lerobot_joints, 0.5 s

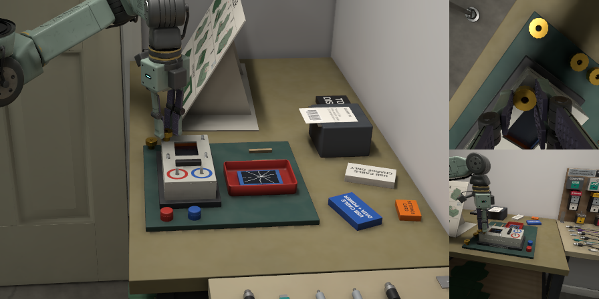R joints -18 104 69 118 67 101 152, 506 -271 98, 0 0 -100, 97 23 0, 22. Torso joints 542. Camera -84 -1502 767, 45 76 -47, 87 -50 2
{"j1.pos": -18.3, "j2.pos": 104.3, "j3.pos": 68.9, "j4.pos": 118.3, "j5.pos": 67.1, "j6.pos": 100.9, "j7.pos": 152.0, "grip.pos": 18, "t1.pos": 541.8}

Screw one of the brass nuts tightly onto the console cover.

{"j1.pos": -19.0, "j2.pos": 106.2, "j3.pos": 69.9, "j4.pos": 118.3, "j5.pos": 66.0, "j6.pos": 99.0, "j7.pos": 139.8, "grip.pos": 31, "t1.pos": 541.9}
